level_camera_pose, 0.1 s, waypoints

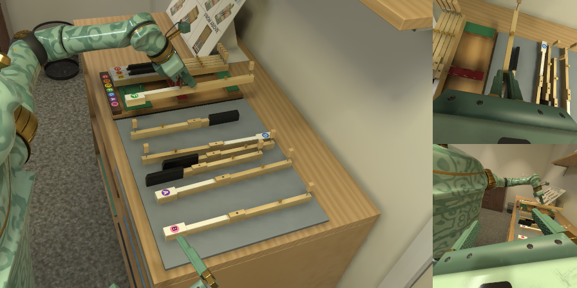R -41 573 318, -52 7 85, 78 -38 50, 110. L -5 667 944, 58 78 23, 37 0 -93, 11. Base. Camera 814, 7 69 72, 99 -10 0
R490643330448507585578462550110 L499667486558578523537500407011 B500500500

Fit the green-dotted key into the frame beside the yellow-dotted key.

L494667499556580522537500407000
